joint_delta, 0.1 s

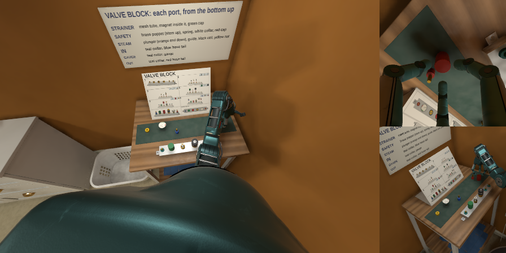R joints -4 34 85 -26 -88 -143, 598 -12 77, 0 0 -100, -77 64 0, 45, tips 0 -31 152, 27 15 152, -27 15 152. Torso joints 693. Base. Head 20 57. Camera 96 24 725, 51 18 -84, 34 -94 0

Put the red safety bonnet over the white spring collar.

R499495492499511507501t500500500i500501500m500501500 B500500500
